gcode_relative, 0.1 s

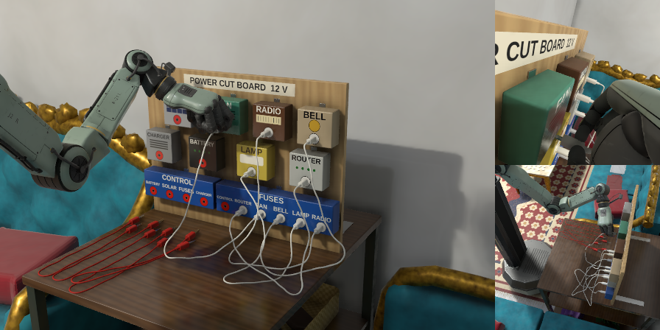R 761 -102 299, 38 -21 -90, 1 -97 24, 0, tips 23 43 128, 25 69 130, 8 55 75, -14 52 67. Base. Camera -471 -949 694, 81 50 -31, 52 -85 -1

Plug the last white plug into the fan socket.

G91 G1 X2.0 Y0.3 Z0.4
